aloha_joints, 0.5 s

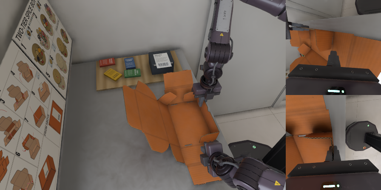R joints 109 40 -128 115 -60 0 71, 422 -175 900, 4 0 -100, -100 0 -4, 2. L joints 78 46 -101 95 -37 19 142, 490 42 897, 0 -70 -71, -1 71 -70, 0. Torso joints 756. Base. Camera 748 373 1653, -7 -65 -75, -99 16 -5
[1.358, 0.801, -1.770, 1.663, -0.638, 0.340, 2.473, 0.00, 1.894, 0.694, -2.225, 2.012, -1.053, 0.004, 1.245, 0.02, 0.756, 0.000, 0.000, 0.000]

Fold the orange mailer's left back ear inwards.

[1.478, 0.556, -1.893, 1.130, -0.832, 0.697, 2.373, 0.00, 1.892, 0.692, -2.226, 2.008, -1.055, 0.010, 1.244, 0.00, 0.756, 0.000, 0.000, 0.000]
